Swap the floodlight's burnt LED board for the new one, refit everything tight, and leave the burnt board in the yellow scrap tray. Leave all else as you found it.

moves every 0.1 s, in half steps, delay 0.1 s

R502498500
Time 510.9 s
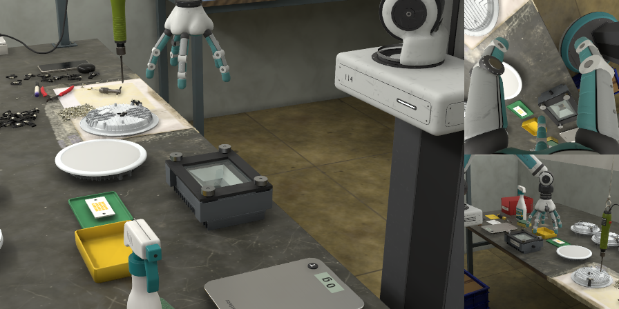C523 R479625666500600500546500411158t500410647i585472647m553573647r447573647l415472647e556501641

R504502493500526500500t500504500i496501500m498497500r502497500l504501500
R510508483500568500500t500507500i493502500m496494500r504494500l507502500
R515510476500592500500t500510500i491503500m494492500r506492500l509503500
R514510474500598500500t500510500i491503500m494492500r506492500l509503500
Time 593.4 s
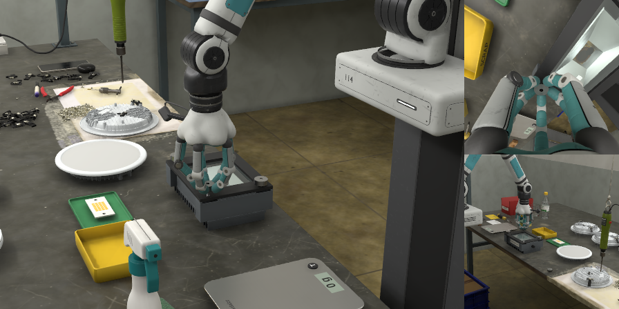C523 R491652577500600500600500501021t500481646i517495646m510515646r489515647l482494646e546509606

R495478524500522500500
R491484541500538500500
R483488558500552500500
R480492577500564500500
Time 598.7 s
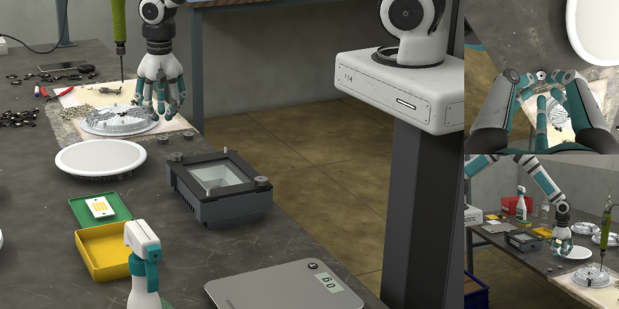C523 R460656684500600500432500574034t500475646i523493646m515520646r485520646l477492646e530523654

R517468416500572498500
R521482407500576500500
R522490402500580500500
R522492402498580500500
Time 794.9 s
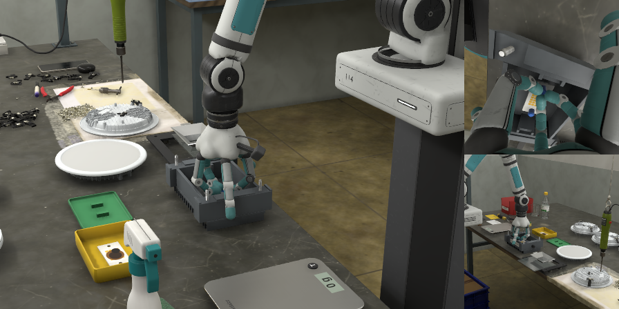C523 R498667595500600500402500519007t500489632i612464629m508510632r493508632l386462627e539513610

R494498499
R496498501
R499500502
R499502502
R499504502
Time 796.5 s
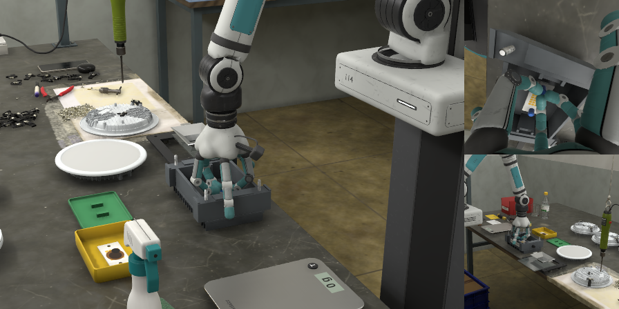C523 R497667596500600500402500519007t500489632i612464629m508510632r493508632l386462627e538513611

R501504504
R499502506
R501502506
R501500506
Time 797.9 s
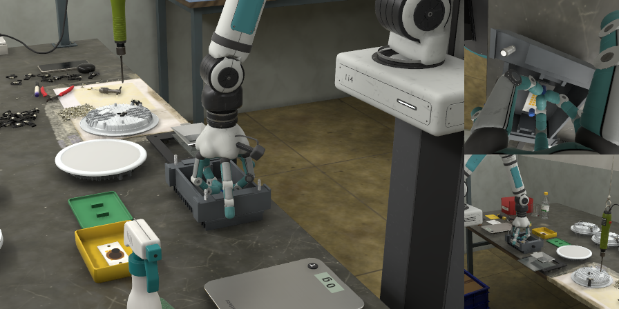C523 R497668596500600500402500519007t500489632i612464629m508510632r493508632l386462627e539513611

R508500506
R507500502
R507502502
R505504503
R502506501
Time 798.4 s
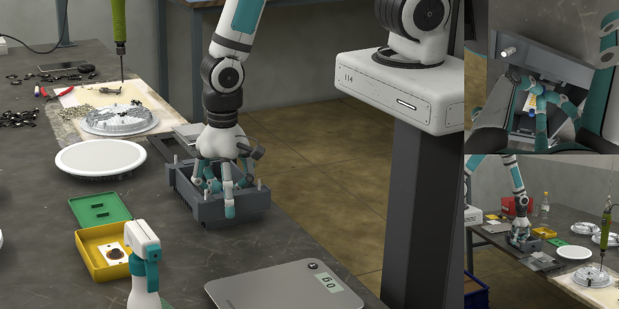C523 R497667596500600500402500519007t500489632i612464629m508510632r493508632l386462627e539513611

hold
R507504502
R509502504
R512502505
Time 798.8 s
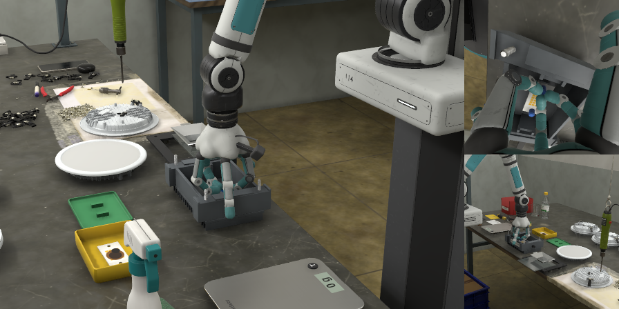C523 R497668596500600500402500519007t500489632i612464629m508510632r493508632l386462627e539513611

R514500505
R511498503
R507500502
R502502501
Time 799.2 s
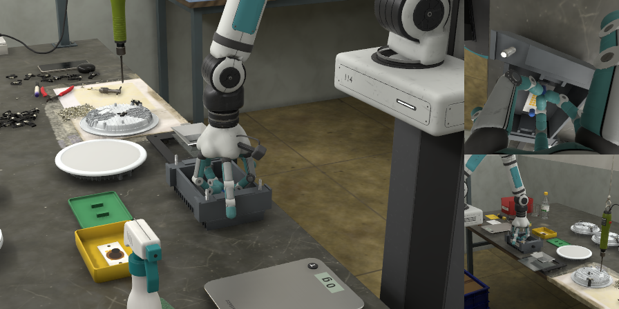C523 R498667596500600500402500519007t500490632i612464629m508511632r493508632l386462627e539512611

R500504502
R500506502
R502506501
R504504501
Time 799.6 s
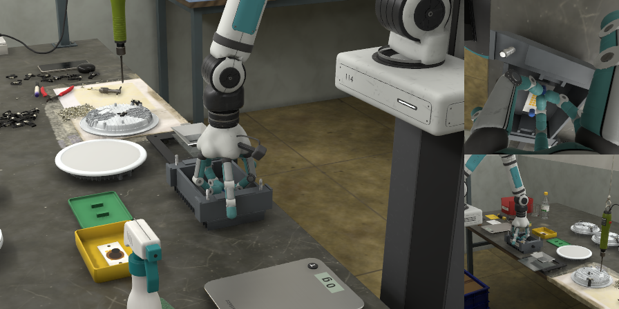C523 R498668596500600500402500518007t500490632i612464629m508511632r493508632l386462627e539513611

R506502499
R508502500
R508500498
R506500499
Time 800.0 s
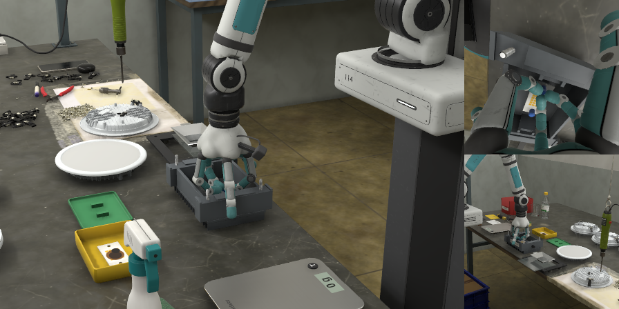C523 R498667596500600500402500519007t500490632i612464629m508511632r493509632l386462627e539513611

R502500501
R502502501
R502504501
hold
R504504501
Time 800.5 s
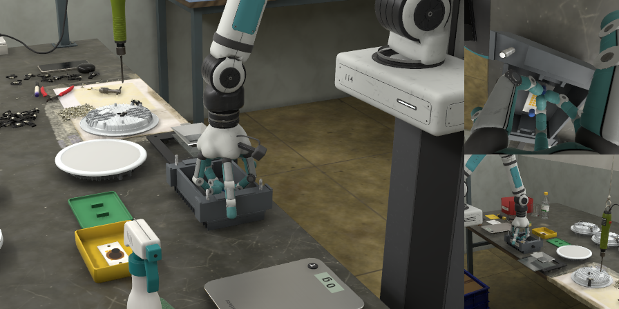C523 R498667596500600500402500519007t500490632i612464629m508511632r493508632l386462627e539513611

R505502497
R505502495
R507500494
R507500494
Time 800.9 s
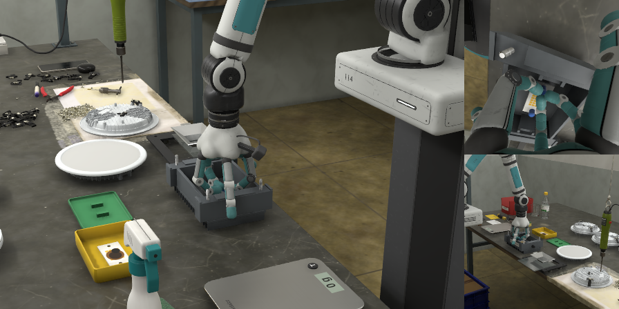C523 R498667596500600500402500519007t500490632i612464629m508511632r493509632l386462627e539513610

hold
hold
hold
R504500499
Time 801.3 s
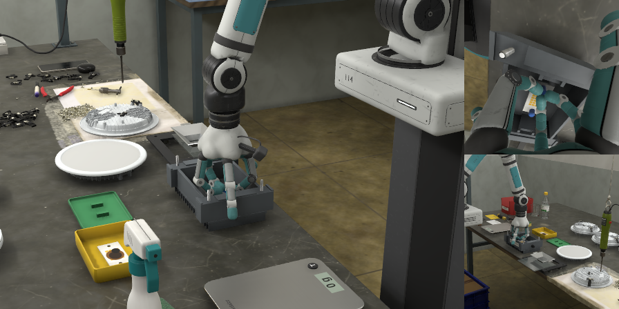C523 R499667595500600500402500519007t500490632i612464629m508511632r493508632l386462627e539513610

hold
R504490499
R504476501
R502464501
R500460502
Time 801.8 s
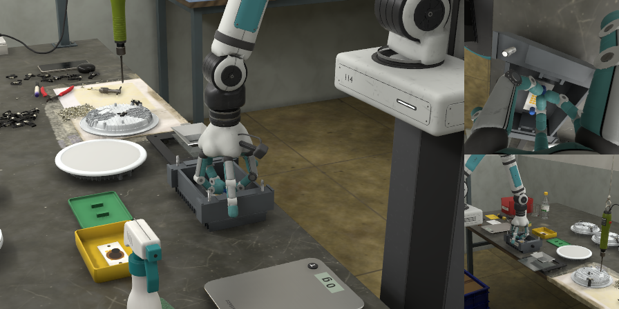C523 R499665595500600500402500519007t500490632i612464629m508511632r493508632l386462627e541511611

R500464502
R500470502
R500480502
hold
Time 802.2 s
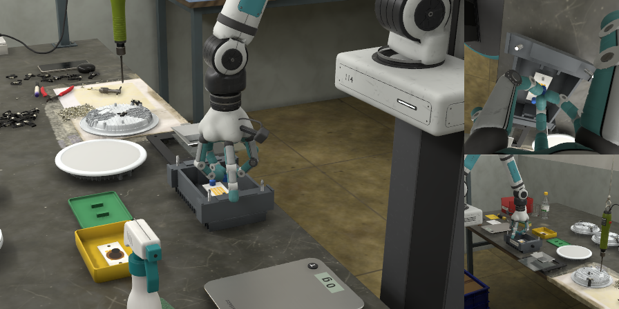C523 R499658595500600500402500519007t500490632i612464629m508511632r493508632l386462627e547507613

hold
hold
hold
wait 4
R500518500
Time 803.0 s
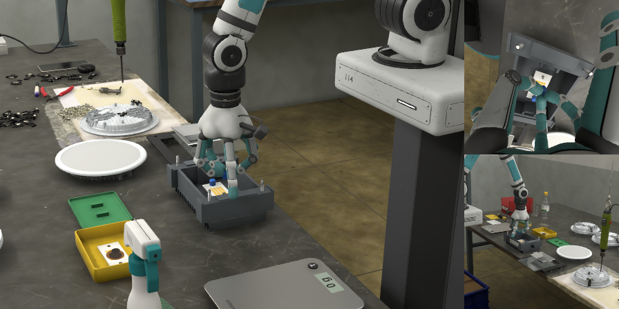C523 R499657595500600500402500519007t500490632i612464629m508511632r493508632l386462627e547506613

R500538500
R498544500
R500538502
R502528501
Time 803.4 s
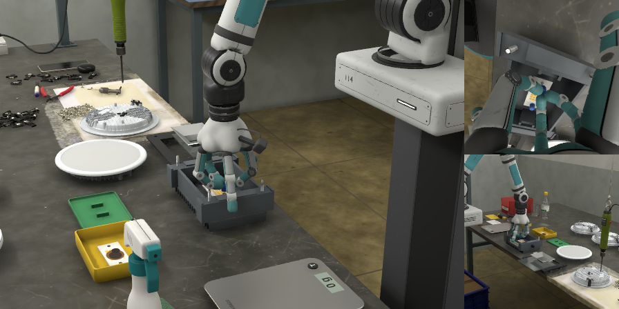C523 R499665594501600500402501519007t500490632i612464629m508511632r493508632l386462627e542510611

R502518501
R500508500
hold
hold
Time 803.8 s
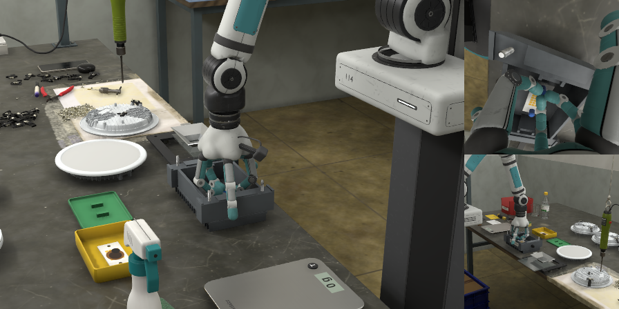C523 R499668595500600500402500519007t500490632i612464629m508511632r493508632l386462627e539513610

hold
R498504499
hold
R500504498
R501504498
R504504499
hold
R502504501
R501504504
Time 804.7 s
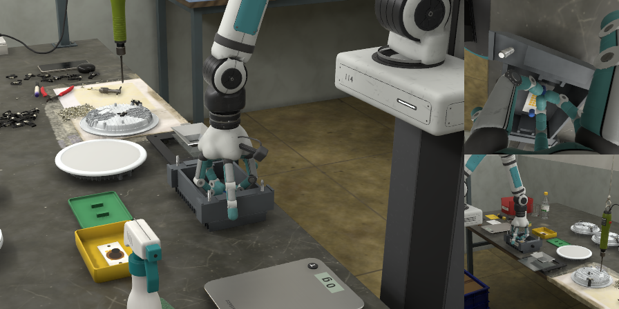C523 R499668595500600500402500519007t500490632i612464629m508511632r493509632l386462627e539513610

hold
R499504502
R498504500500500500500
hold
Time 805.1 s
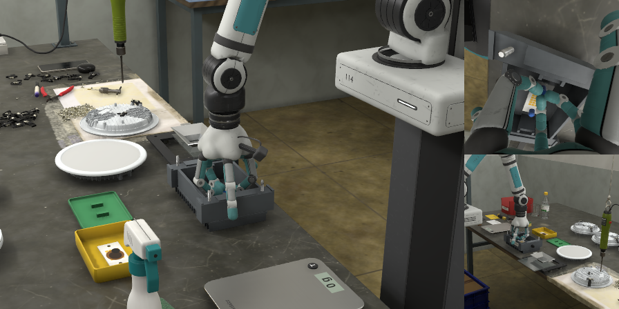C523 R499668595500600500402500518007t500490632i612464629m508511632r493508632l386462627e539513610

R498504499
R500504498
R500504500
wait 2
R498504499
R495504497
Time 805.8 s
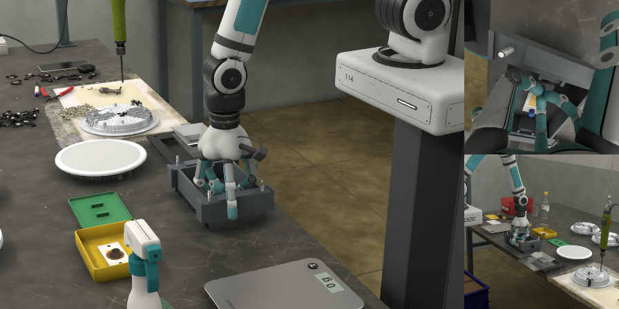C523 R499668595500600500402500519007t500490632i612464629m508511632r493508632l386462627e539513610

R497504497
R499504494
hold
R501504496
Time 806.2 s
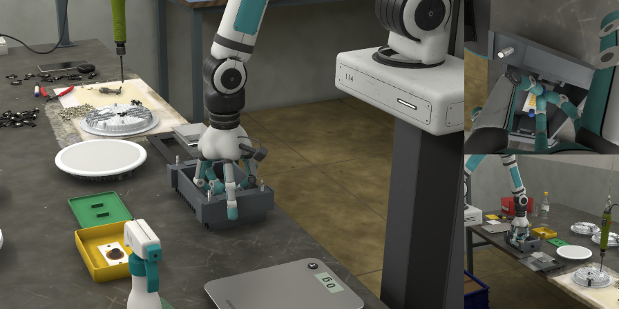C523 R499668595500600500402500519007t500490632i612464629m508511632r492508632l386462627e539513610

R503504495
R505504497
R506504499
R506504501
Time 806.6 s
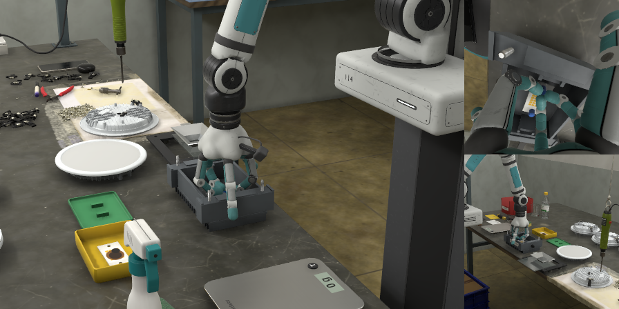C523 R499668595500600500402500519007t500490632i612464629m508511632r492509632l386462627e539513610

R505504503
hold
R503504503
R503504505
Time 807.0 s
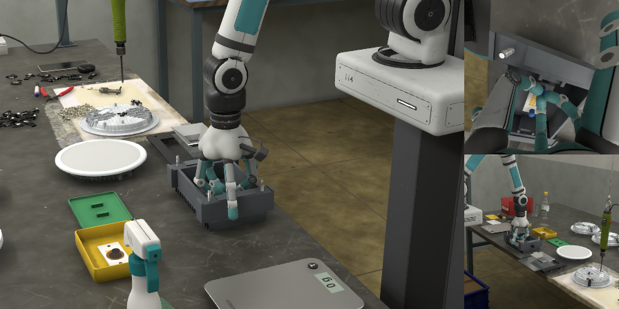C523 R499668595500600500402500519007t500490632i612464629m508511632r493509632l386462627e539512610

R501504506
R499504504
R497504503
R496504501
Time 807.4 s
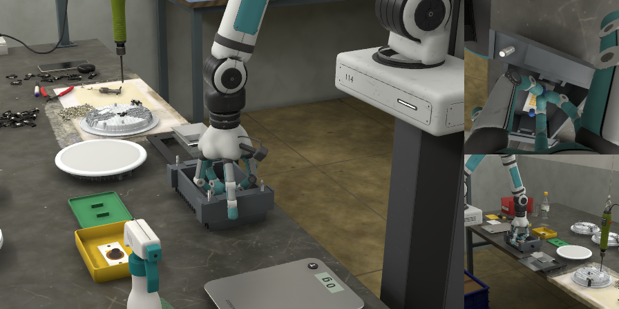C523 R499668595500600500402500518007t500489632i612464629m508511632r493508632l386462627e539513610

hold
R496504499
R495504497
R497504497
R500504498
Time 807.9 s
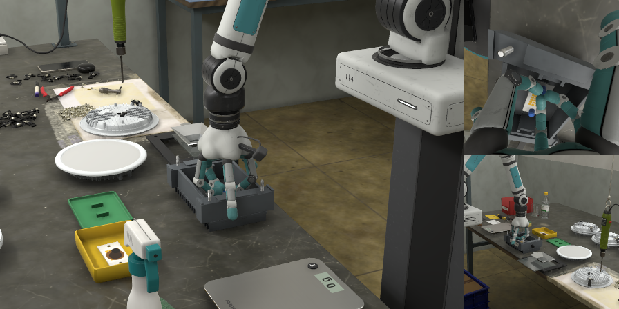C523 R499668595500600500402500519007t500489632i612464629m508510632r493508632l386462627e539513610

R500504500
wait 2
R500506500
hold
R500504502
hold
R502504501
hold
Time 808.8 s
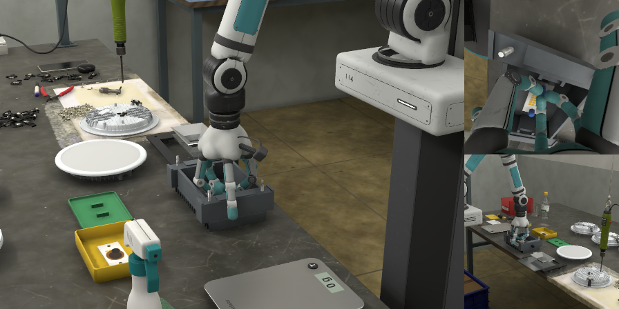C523 R499668595500600500402500519007t500489632i612464629m508511632r493508632l386462627e539513610

R502502501
R500500502
R502500501
hold
R502496500
R500498500
R498500500
R498502500
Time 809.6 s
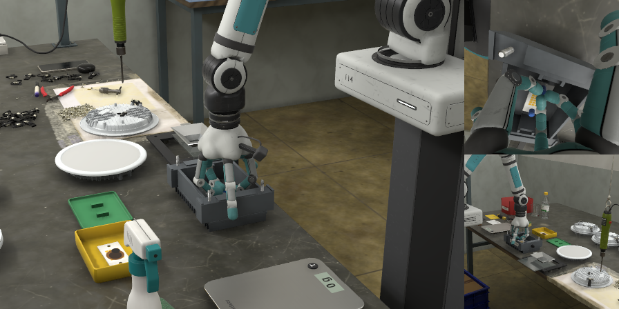C523 R499667595500600500402500519007t500489632i612464629m508510632r493508632l386462627e539513610

R498504500
hold
R500504500
R500504502
hold
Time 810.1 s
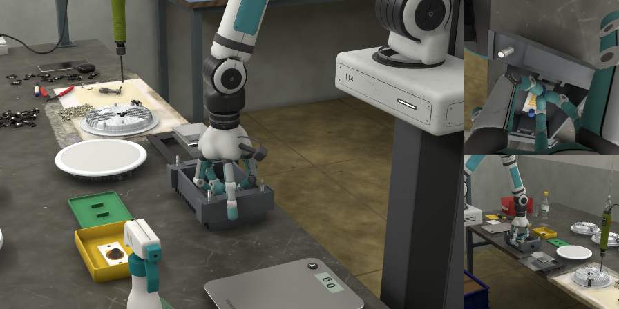C523 R499668595500600500402500519007t500489632i612464629m508511632r493508632l386462627e539513610

hold
R502502501
R500502502
R499500504
hold
R500498502
R501496504
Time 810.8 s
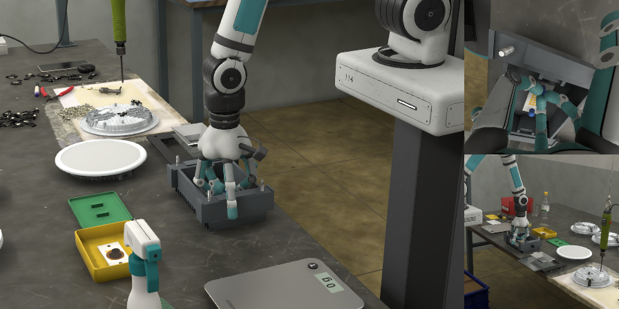C523 R499667595500600500402500519007t500489632i612464629m508510632r493508632l386462627e539513610

R501498504
R501502504
R501504504
R501506504
hold
R500506502
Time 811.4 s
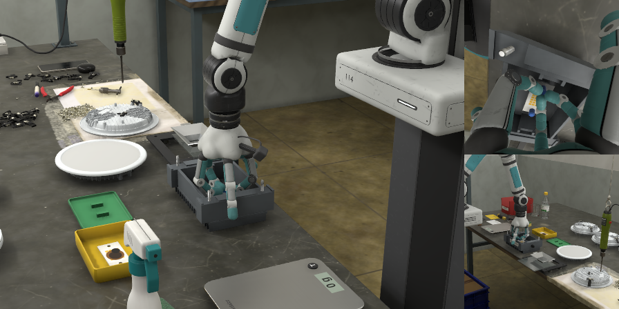C523 R499668595500600500402500518007t500489632i612464629m508510632r493508632l386462627e539513610

hold
R502504501
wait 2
R505500503
R504500501
R504500499
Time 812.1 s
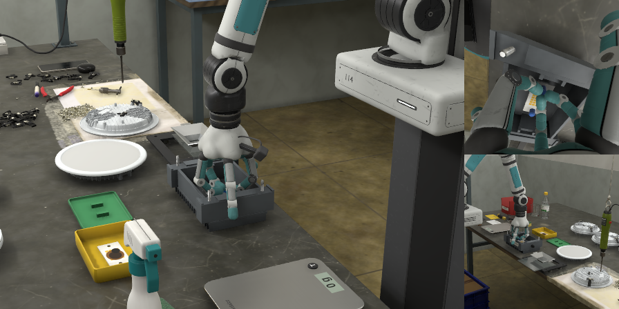C523 R499667595500600500402500519007t500490632i612464629m508511632r493508632l386462627e539512610

R504498499
hold
R504502499
R502504501
R502506501
hold
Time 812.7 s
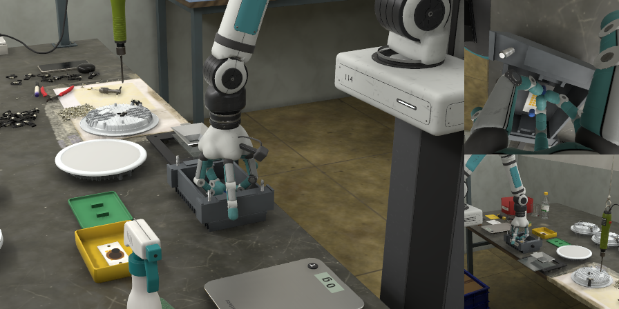C523 R499668595500600500402500519007t500490632i612464629m508511632r493508632l386462627e539513610

R502506501
hold
R502504501
R501500498
hold
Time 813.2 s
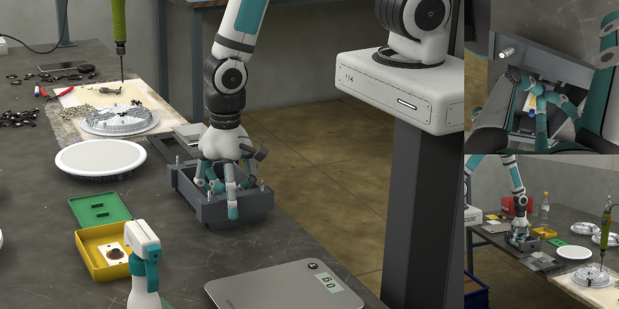C523 R499668595500600500402500519007t500490632i612464629m508511632r493508632l386462627e539513610

R501500498
R500498498
R498500500
R498502500
hold
R500504502
hold
